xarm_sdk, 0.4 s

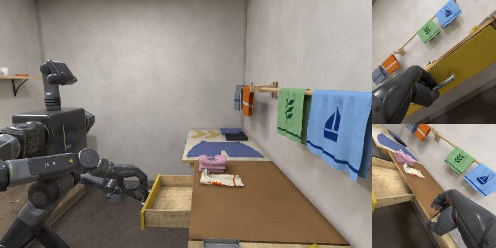R 416 -206 1002, 28 20 -94, 78 53 34, 36, tips 15 22 124, 21 73 125, 4 72 125, -13 72 122, -28 75 109. L 337 234 722, 71 -1 -70, -70 1 -71, 3, tips 15 -37 123, 20 -55 124, 4 -56 124, -13 -56 122, -28 -55 110. Base. Camera 650 -983 1390, -5 98 -18, 100 5 -1
right.set_servo_cartesian([415.6, -206.3, 1001.8, 159.9, -0.2, 124.2])
right.set_gripper_position(318)
right.move_thumb(14.9, 21.6, 124.1)
right.move_index(21.2, 72.7, 125.4)
right.move_middle(3.8, 72.4, 125.4)
right.move_ring(-12.7, 72.4, 121.8)
right.move_little(-27.8, 74.7, 109.3)
left.set_servo_cartesian([336.5, 234.4, 721.8, -134.6, 0.2, -91.0])
left.set_gripper_position(25)
left.move_thumb(15.1, -37.5, 122.9)
left.move_index(20.5, -54.9, 124.1)
left.move_middle(4.3, -55.7, 123.8)
left.move_ring(-12.8, -56.2, 121.9)
left.move_little(-27.6, -55.2, 110.0)
base.move(0.0, 0.0, 0.0)

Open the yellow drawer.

right.set_servo_cartesian([415.7, -206.4, 1001.8, 159.9, -0.3, 124.2])
right.set_gripper_position(319)
right.move_thumb(15.0, 21.4, 124.1)
right.move_index(21.1, 72.8, 125.4)
right.move_ring(-12.7, 72.5, 121.8)
right.move_little(-27.8, 74.9, 109.3)
left.set_servo_cartesian([329.4, 233.7, 721.5, -134.8, 0.0, -90.9])
left.set_gripper_position(0)
left.move_thumb(17.4, -53.4, 116.8)
left.move_index(20.1, -47.0, 121.1)
left.move_middle(4.3, -50.7, 121.8)
left.move_ring(-12.5, -52.3, 120.3)
left.move_little(-27.6, -55.3, 109.0)
base.move(-0.1, 0.0, 0.0)
